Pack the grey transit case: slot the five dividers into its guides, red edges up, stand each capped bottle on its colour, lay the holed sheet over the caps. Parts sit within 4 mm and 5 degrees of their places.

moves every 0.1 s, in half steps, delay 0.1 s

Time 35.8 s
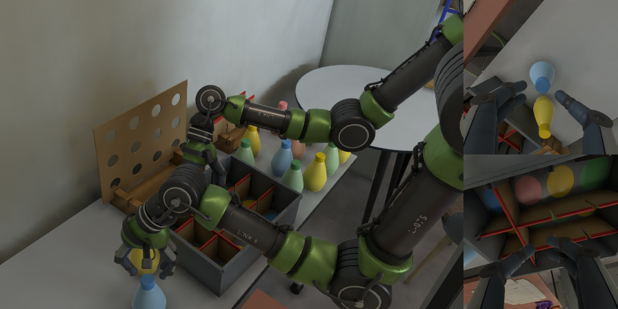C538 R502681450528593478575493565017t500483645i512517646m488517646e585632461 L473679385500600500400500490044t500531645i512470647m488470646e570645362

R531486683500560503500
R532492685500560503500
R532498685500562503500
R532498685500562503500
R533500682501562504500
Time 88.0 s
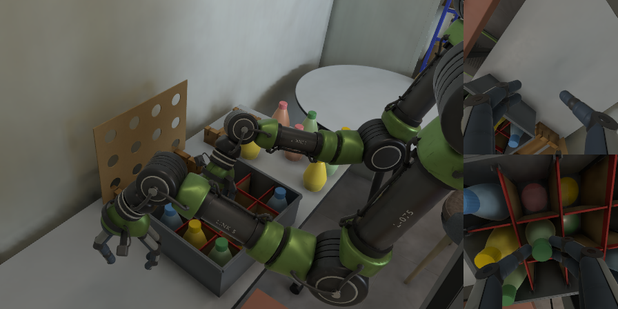C538 R507689441503600503569496572026t500478645i512521646m488521646e603641455 L463674387500600500400500497060t500539646i512462647m488462646e560643364

Ri500507500
hold
R503496500t500497500i500503500
R503478500
R507458503
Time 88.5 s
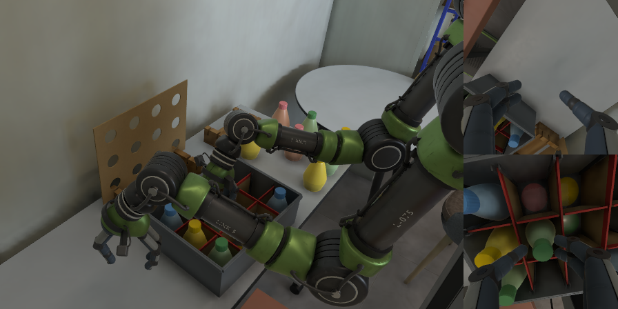C538 R507689441503600503569496572042t500470645i512529646m488529646e603641455 L463674387500600500400500497060t500539646i512462647m488462646e560643364

R527442520500506500500
R556436544498510501500
R593452574498518501500
R620472594498522501500
R638488609500526500500
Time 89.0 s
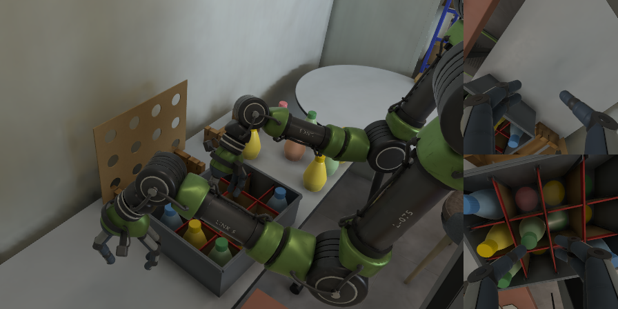C538 R513680446503600502572497569043t500469645i512530646m488529646e609643456 L463674387500600500400500497060t500539646i512462647m488462646e560643364

R645496613501528502500
R647498614501528502500
R647500614500528500500
R647500614500528500500
R647500614500528500500
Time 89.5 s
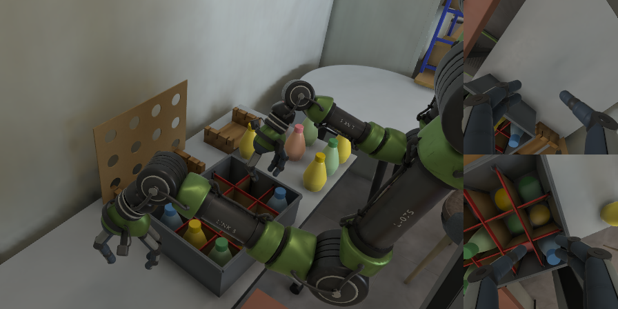C538 R540678468501600501584499555044t500469645i512530646m488529646e635646455 L463674387500600500400500497060t500539646i512462647m488462646e560643364

R645500613501528502500
R644500611501528502500
R634500604500526500500
R623502595500524500500
R602502580502520499500
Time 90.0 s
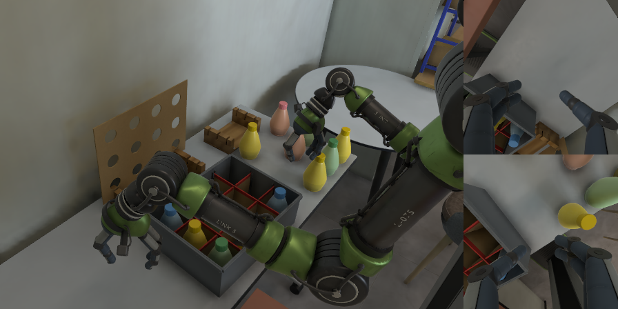C538 R568678490500600500593500538044t500469645i512530646m488529646e649644443 L463674387500600500400500497060t500539646i512462647m488462646e560643364

R585506565502516499500
R561506548502510499500
R542508532502506499500
hold
R513504508500502500500
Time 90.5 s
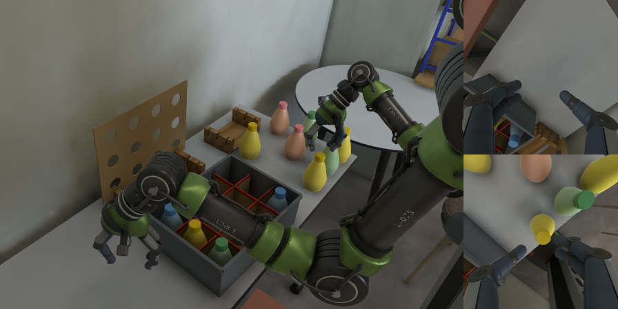C538 R584679503500600500596500528044t500469645i512530646m488529646e646643437 L463674387500600500400500497060t500539646i512462647m488462646e560643364

hold
hold
hold
hold
R502520499
R502538499
